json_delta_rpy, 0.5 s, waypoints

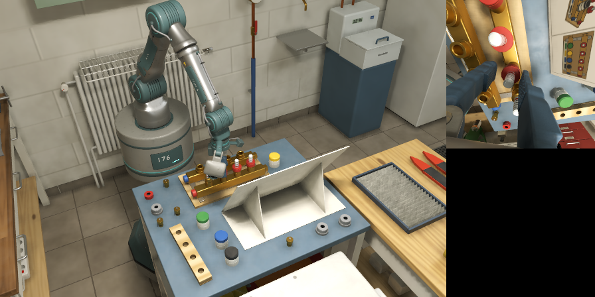R 491 120 965, 0 0 -100, 88 -48 0, 44. Base. Camera 1512 -313 1973, -72 31 -63, 43 90 -5

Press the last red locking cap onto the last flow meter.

{"arm": {"position": {"x": -6.4, "y": -44.2, "z": 54.1}, "rotation": {"roll": -2.0, "pitch": 1.1, "yaw": -4.1}}, "base": {"forward": 0.1, "left": 0.0, "turn_left": 0.0}}
